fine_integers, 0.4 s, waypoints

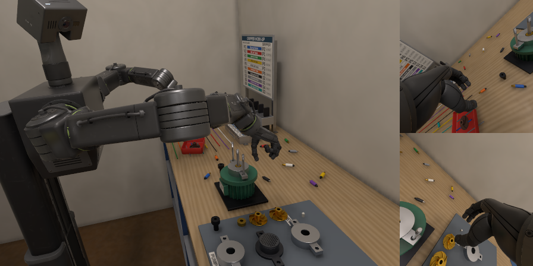R 611 -120 205, -1 0 -100, 100 1 -1, 38, tips 13 13 105, 20 64 105, 5 64 105, -8 33 55, -18 33 50. L 452 272 240, 0 0 -100, -100 0 0, 32, tips 12 -17 104, 20 -61 105, 5 -62 105, -8 -34 56, -18 -33 50. Base. Camera 285 -818 604, 17 91 -37, 97 -22 -9
61099,-12007,20518,-22029,-22302,24,3797,1280,1334,10472,1990,6412,10539,499,6371,10541,-841,3343,5549,-1781,3265,5001,45194,27198,24012,22255,-22153,10,3171,1239,-1721,10447,2017,-6136,10504,485,-6167,10542,-833,-3379,5555,-1759,-3287,4957,0,0,0

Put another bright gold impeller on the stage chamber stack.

63433,-17604,7185,-22080,-22312,30,3074,1287,1668,10483,1989,6113,10587,498,6216,10575,-841,3443,5549,-1799,3290,5053,45212,27217,24016,22255,-22150,4,3172,1252,-1714,10448,2015,-6053,10496,481,-6239,10536,-837,-3379,5551,-1814,-3289,4916,-1,-12,-2
